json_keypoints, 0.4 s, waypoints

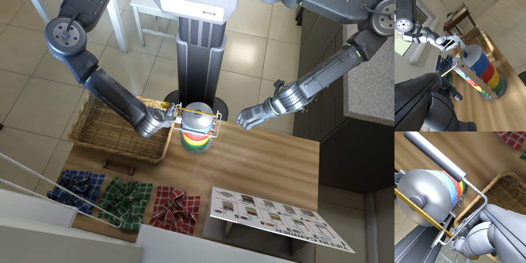R 331 -16 243, -96 8 -27, 27 3 -96, 0, tips 13 33 105, 20 45 106, 6 44 106, -9 36 47, -18 35 43. L 330 252 245, 0 0 -100, -34 94 0, 26, tips 13 -13 105, 13 -66 105, 6 -37 62, -8 -34 56, -18 -33 50. Base. Camera 784 140 1069, -42 -5 -91, -22 98 4
{"right": {"points": [446.2, -25.4, 275.0, 328.3, -16.0, 252.4, 333.7, -15.5, 233.2], "thumb": [12.9, 33.3, 104.8], "index": [20.0, 45.3, 106.4], "middle": [5.8, 43.7, 105.6], "ring": [-8.6, 36.3, 47.0], "little": [-18.4, 35.5, 42.8]}, "left": {"points": [329.9, 252.2, 365.3, 321.7, 273.7, 245.3, 337.4, 230.9, 245.2], "thumb": [13.0, -13.2, 104.5], "index": [12.8, -66.1, 105.3], "middle": [5.5, -36.6, 62.1], "ring": [-8.3, -33.5, 55.6], "little": [-17.7, -33.2, 49.6]}, "base": [0.0, 0.0, 0.000]}

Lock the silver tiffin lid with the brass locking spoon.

{"right": {"points": [446.3, -25.5, 275.2, 327.8, -16.1, 254.6, 334.4, -15.4, 231.3], "thumb": [12.9, 30.3, 103.8], "index": [18.9, 48.0, 105.4], "middle": [6.0, 46.4, 104.7], "ring": [-8.7, 36.5, 46.9], "little": [-18.0, 35.1, 43.2]}, "left": {"points": [329.9, 252.2, 365.2, 321.8, 273.8, 245.2, 337.4, 231.1, 245.1], "thumb": [13.0, -13.3, 104.5], "middle": [5.5, -36.6, 62.2], "ring": [-8.4, -33.4, 55.6], "little": [-17.5, -33.2, 49.7]}}
